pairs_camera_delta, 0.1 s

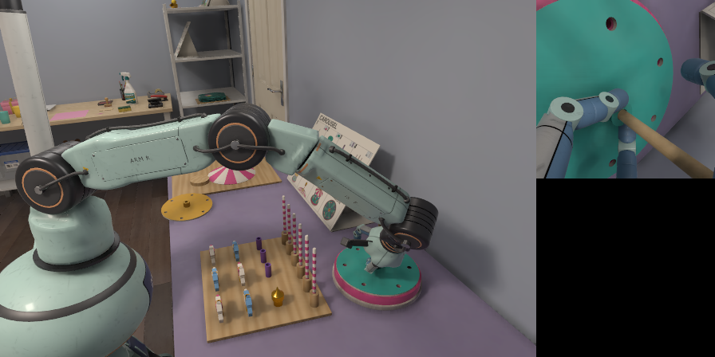R 256 198 850, -3 46 89, 54 -74 40, 49, tips 0 -6 146, 52 30 147, -26 17 149. Base. Camera 616, -5 -90 -42

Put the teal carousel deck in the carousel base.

position x=+0 y=+1 z=+1 rotation rx=+0.0 ry=-0.1 rz=+0.1 grip=+4 thumb thumb_x=+0 thumb_y=-2 thumb_z=+0 index index_x=+3 index_y=+2 index_z=+0 middle middle_x=-3 middle_y=+2 middle_z=+0 | base forward=+0 left=+0 turn_left=+0.0
